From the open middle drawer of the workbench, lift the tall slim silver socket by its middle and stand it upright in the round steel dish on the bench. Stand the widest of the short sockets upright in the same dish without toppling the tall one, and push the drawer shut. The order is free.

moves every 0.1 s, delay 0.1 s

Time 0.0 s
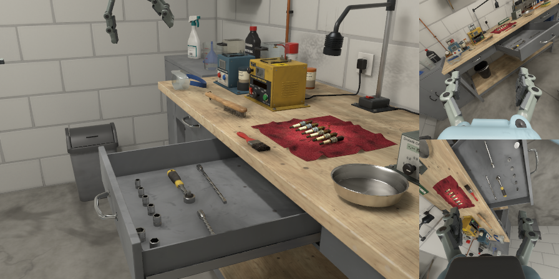C520 R466514467530591530405529506104e477423387 L319557586599517499491543410104e275505520

hold
R502502499500502501500
R504504497499505503500
R506509493498509505500
R508513489497512507500
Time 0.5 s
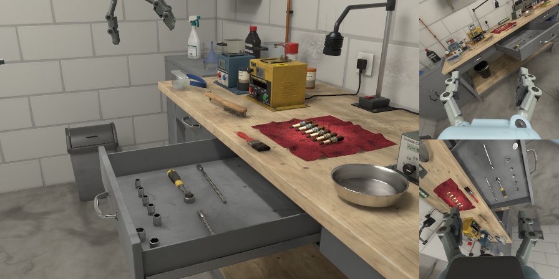C520 R468516466528592527404526512104e478425386 L319557586599517499492543410104e275505521

R508517485495515509500
R508518483494516510490
R506519482494516510500 L500499500
R505519482494516510476
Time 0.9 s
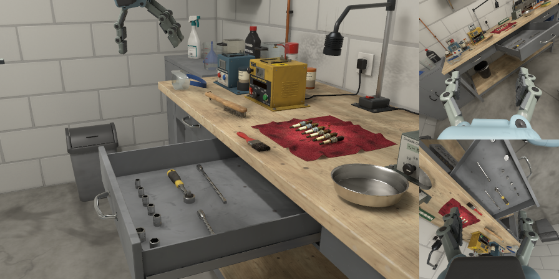C520 R471524460519597514406514532098e481437382 L319557586599517499491543410104e275505521

R505519481493515511500
R504519480493515511481e502539485
R503520480493515511500e500544484
R502521480492515510476e498542487
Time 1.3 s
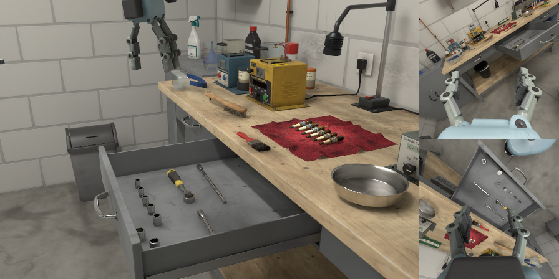C520 R473532452505600502414503551067e482453375 L319557586599517499491543410104e275504521

R502521479491514511500e497531491
R501521479491514511476e497525493
R500521478491513511500e495530492
R499522478491513511500e492538491
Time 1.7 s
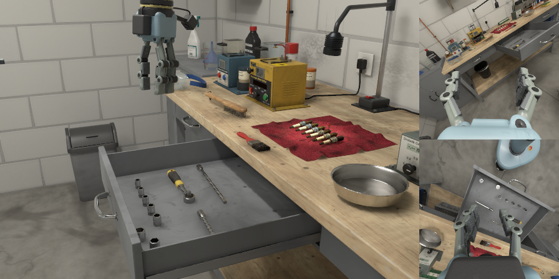C520 R474541444488599490426498567037e480466372 L319557586599517499491543410104e275504521

R498523477490513512500
R498523476489512512500
R497523476489511512500
R496523477490510511500
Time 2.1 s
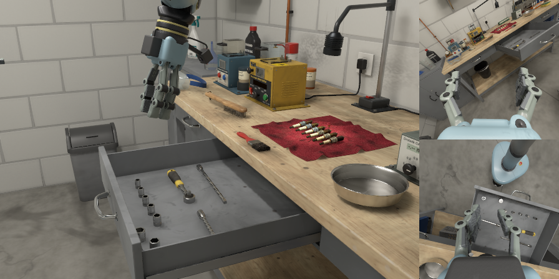C520 R473551434468593480440497580037e475483369 L320557586599517499491543410104e275504521

R496520480491508508500
R497515484493506506500
R498508490495503503500
hold
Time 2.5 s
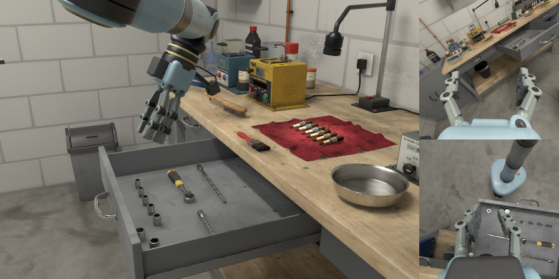C520 R472558428457587474448499585037e472491369 L320557586599517499491543410104e275504521

R500500499
R500500500500500500500
Le499503498
hold
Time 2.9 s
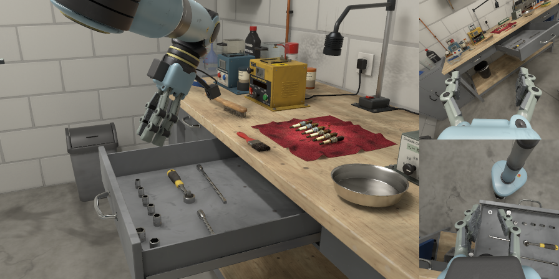C520 R472558428457587474448500585037e471492369 L320557586599517499491543410104e275505521

hold
hold
R500501499 L499502499
R500505499e501504500 L500506499e499507499
R500511500e501511500 L500511500e499515498
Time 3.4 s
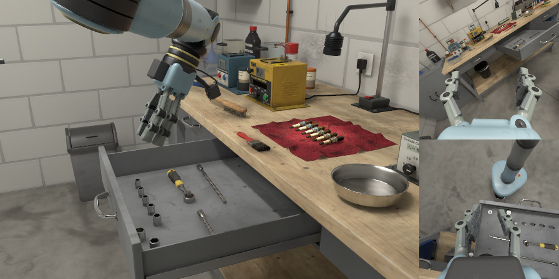C520 R472558428457587474448500585037e471493369 L319558586599517499492543410104e275506520

R500518500e501517500 L500518500e499522498
R500522500e500522500 L500523500e500521501
R500527500e498528501 L500527500e502520502
R500528500e497529501 L500527500e502521502
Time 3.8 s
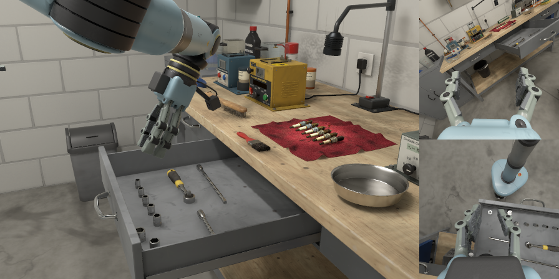C520 R472567428457587474448500585037e471502369 L320566586599517499491543410104e275514521

R500526500e498526500 L500526500e501523500
R500523500e501522500 L500524501e500524500
R500523500e500522500 L499524501e500524500
R500523499e501522500 L499524501e500523500
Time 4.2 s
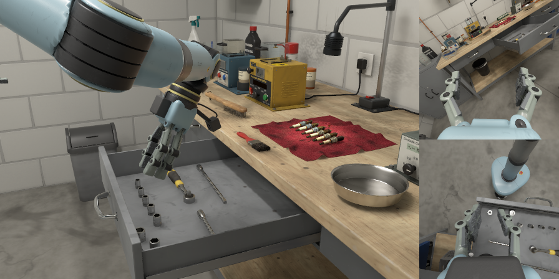C520 R472578428457587474448500585037e471513369 L320577586598517499492543410104e275524521

R500524499e500523500 L499524500e500522501
R500523500e501521500 L500523500e500524500
R499524500e501522500 L500524501e499525499
R500523500e501521500 L500524501e499527498
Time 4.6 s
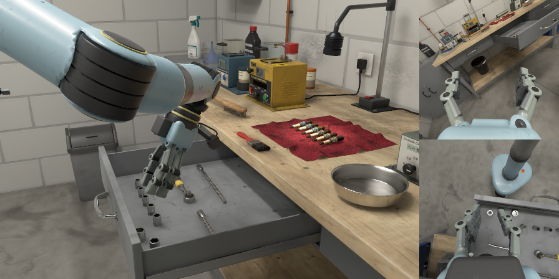C520 R472588428457587474448500585037e471522369 L320587586599517499492543410104e275535521

R500523500e501520500 L500523500e498529497
R500522500e502519500 L500522500e498528497
R499522500e502519500 L499523500e498528497
R500521500e503517500 L499521500e495533492
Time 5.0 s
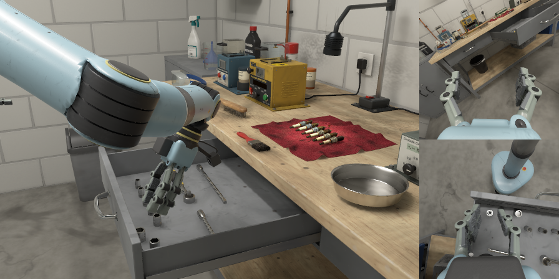C520 R472598428457587474448500585037e472530369 L320597586599517499491543410104e275546520

R500517500e505511500 L500517500e491538487
R500511500e506505500 L500511499e491532488
R500506500e504501500 L500506499e495517494
hold
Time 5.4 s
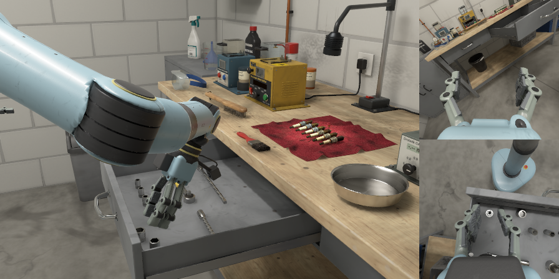C520 R472604428457587474448500585037e474533369 L319603586599517499491543410104e272559516

hold
R503509501501500500500
R506519503501501499500 L500500500
R505527503
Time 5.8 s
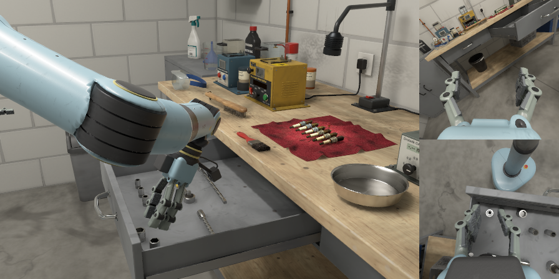C520 R473606428457587475448499585037e472539370 L319603586599517499492543410104e272559516

R503529502
R499526501
R498522499499499500500
R497517498
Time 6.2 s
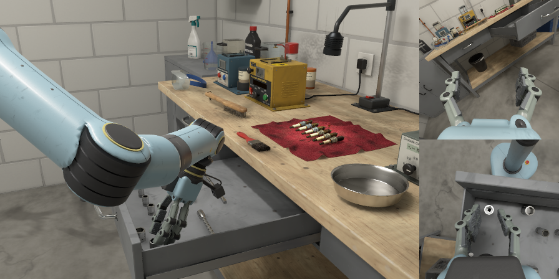C520 R474617429457587475449499586037e465552373 L320603586599517499492543410104e272558516

R497513498
R497510498
R498508498
hold
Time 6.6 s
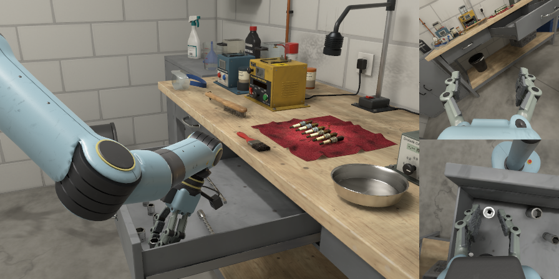C520 R473623428457587474448500585037e462556373 L319603586599517499492543410104e272558516

R500501500
R500500500
R500500500500500500463
hold
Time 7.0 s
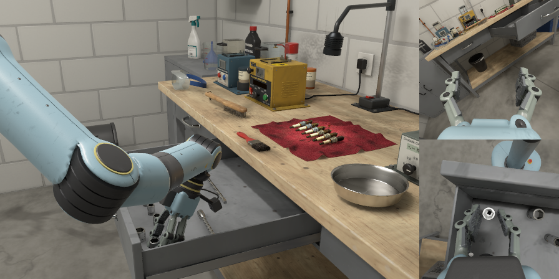C520 R473623428457587474448500585036e462556373 L320603586599517499492543410104e272558516

hold
hold
hold
hold
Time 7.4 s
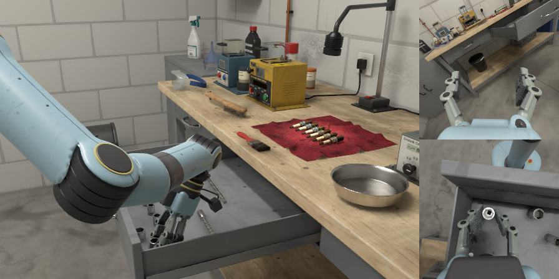C520 R473623428457587474448500585022e462556373 L320603586599517499492543410104e272558516

hold
hold
R503490501498501500500
R507481504496503500500
R516475508495507497500
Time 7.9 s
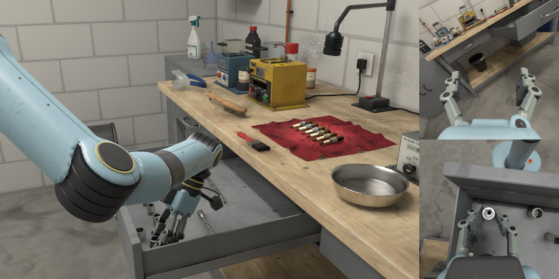C520 R474620429457586473450503586022e464555374 L320603586599517499492543410104e272558516

R523474511495512494500
R528475512494515492500
R529477511494516491500
R528480510495517491500
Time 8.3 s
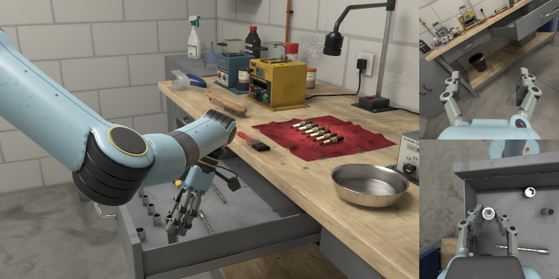C520 R485610434461588474469514594022e469551379 L320603586599517499492543410104e272558516

R527482509496517491500
R526483508496517491500
R526483507496517490500
R525484506496517491500
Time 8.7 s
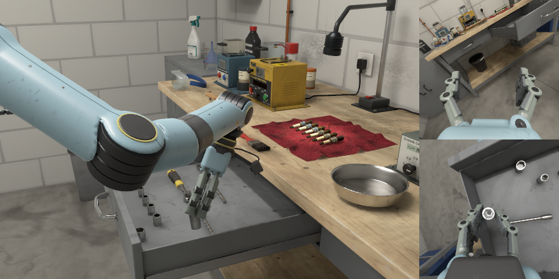C520 R496602437466592478495522598022e472547383 L320603586599517499492543410104e272558516

R525485506497518491500
R525486506498518491500
R524485505498518492500
R523485504498518492500
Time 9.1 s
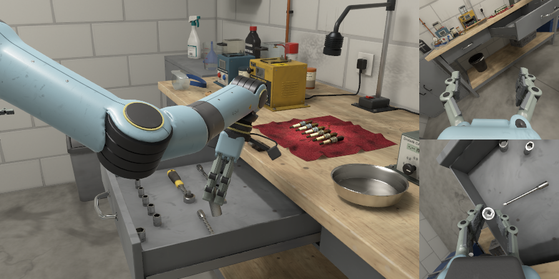C520 R507596440472594483523524594022e475544386 L320603586599517499492543410104e272558516

R523486504498518492500
R522487504499518493500
R522487504499519493500
R522486503499519493500
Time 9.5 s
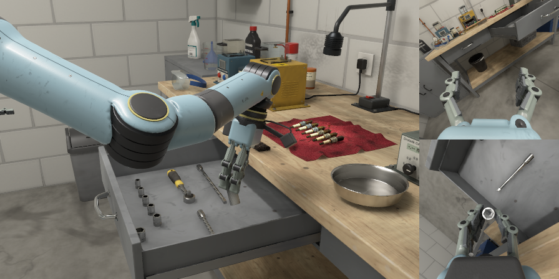C520 R516590441478597488550522584022e477541388 L320603586599517499492543410104e272558516

R522486503500519493500
R522487502500519493500
R522487502500518493500
R521488502501518494500
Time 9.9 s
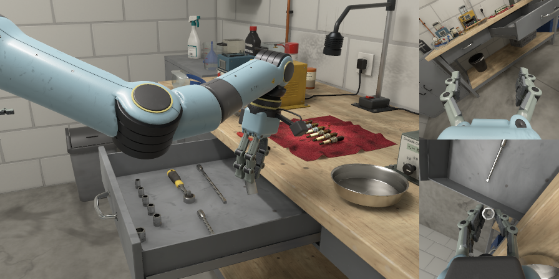C520 R525585442484599493573516567022e478539390 L320603586599517499492543410104e272558516

R521488502501519494500
R521488502502519494500
R521488501502519494500
R521488500502519494500
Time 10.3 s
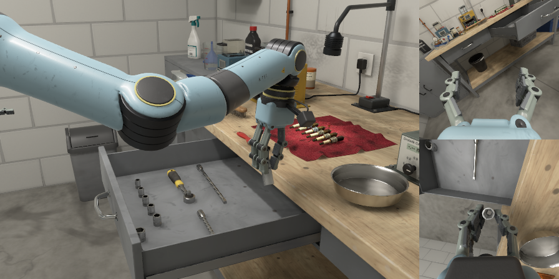C520 R534580443491600499589508544022e480536392 L320603586599517499492543410104e272558516

R521488500502519494500
R521489500502519495500
R520489500503519495500
R520490500503519495500
